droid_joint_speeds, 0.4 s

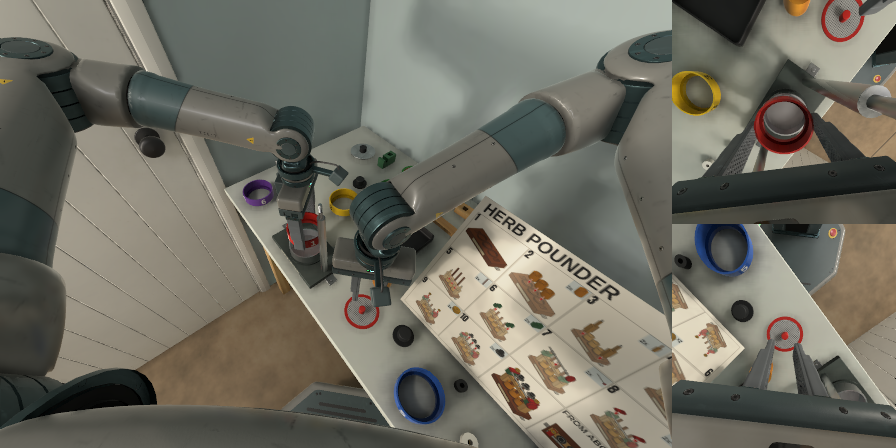R joints 98 13 -112 134 -99 70 -56, 363 -18 91, 0 0 -100, 5 100 0, 31. L joints 96 35 -107 120 -93 76 -8, 508 140 102, 0 0 -100, -100 5 0, 89. Torso joints 707. Base. Head 8 52. Camera 130 11 624, 61 9 -79, 14 -99 0

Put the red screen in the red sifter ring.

[-0.21, -0.06, -0.21, -0.11, -0.31, -0.06, 0.05, 0.76, -0.12, 0.00, -0.07, -0.01, -0.15, -0.07, 0.03, 0.35, -0.003, 0.000, 0.000, 0.000, 0.00, 0.00]
